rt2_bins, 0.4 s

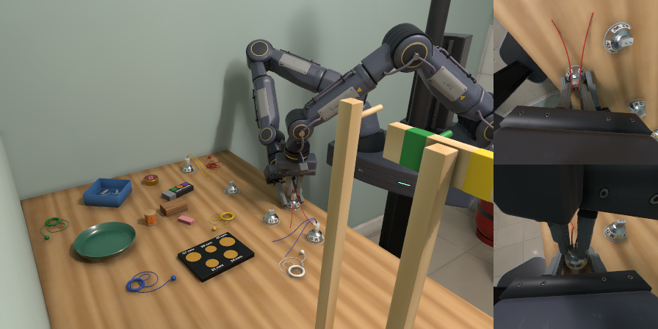R 395 -186 20, 38 68 -63, 87 -49 0, 44. L 393 -186 54, -14 -12 -98, 65 -76 0, 16. Base. Camera 1238 375 606, -68 -60 -42, -66 75 0

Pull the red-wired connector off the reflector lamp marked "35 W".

0 129 128 127 128 128 128 175 128 128 135 128 128 128 254 128 128 128
